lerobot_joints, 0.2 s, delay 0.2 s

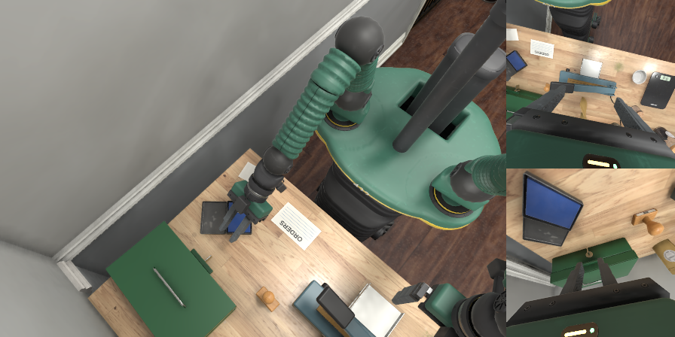R joints -9 15 -7 127 3 -5 5, 575 -182 136, 68 0 -73, 7 100 6, 32. L joints 7 18 0 57 0 105 -7, 476 249 397, 0 0 -100, 0 100 0, 110. Torso joints 756. Base. Camera 700 28 1086, -30 -28 -91, -70 72 0
{"right_j1.pos": -8.9, "right_j2.pos": 15.1, "right_j3.pos": -6.9, "right_j4.pos": 126.6, "right_j5.pos": 3.1, "right_j6.pos": -4.8, "right_j7.pos": 5.2, "right_grip.pos": 29, "left_j1.pos": 7.1, "left_j2.pos": 17.7, "left_j3.pos": -0.1, "left_j4.pos": 56.9, "left_j5.pos": 0.1, "left_j6.pos": 105.5, "left_j7.pos": -7.2, "left_grip.pos": 100, "t1.pos": 755.8, "forward.pos": 0.0, "left.pos": 0.0, "turn_left.pos": 0.0}

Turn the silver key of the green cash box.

{"right_j1.pos": -9.4, "right_j2.pos": 33.0, "right_j3.pos": -7.4, "right_j4.pos": 128.2, "right_j5.pos": 4.9, "right_j6.pos": -35.8, "right_j7.pos": 3.6, "right_grip.pos": 30, "left_j1.pos": 7.1, "left_j2.pos": 17.4, "left_j3.pos": -0.1, "left_j4.pos": 57.2, "left_j5.pos": 0.1, "left_j6.pos": 105.4, "left_j7.pos": -7.2, "left_grip.pos": 100, "t1.pos": 755.9, "forward.pos": 0.0, "left.pos": 0.0, "turn_left.pos": 0.0}
